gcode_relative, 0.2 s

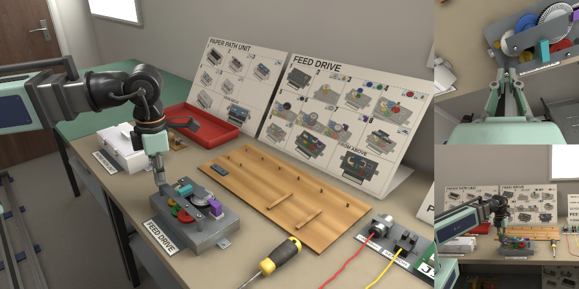R 460 -294 89, 0 0 -100, -33 -94 0, 8. Base. Camera 203 -847 512, 54 68 -50, 77 -63 -4

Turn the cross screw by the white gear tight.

G91 G1 X0.0 Y0.0 Z0.0 A0.0 B0.0 C11.4 S17.9
